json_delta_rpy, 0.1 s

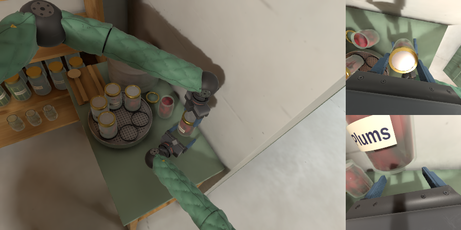R 895 -54 883, 98 -10 -17, -10 -99 0, 96. L 886 -49 1048, 0 0 -100, -46 -89 0, 71. Base. Camera 374 -191 1811, 51 22 -83, 60 -78 16

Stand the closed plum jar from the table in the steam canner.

{"right": {"position": {"x": 0.2, "y": -0.2, "z": -0.4}}, "left": {"position": {"x": -10.3, "y": 13.4, "z": 7.6}, "rotation": {"roll": 0.2, "pitch": 0.2, "yaw": 0.4}, "grip": 0.56}}
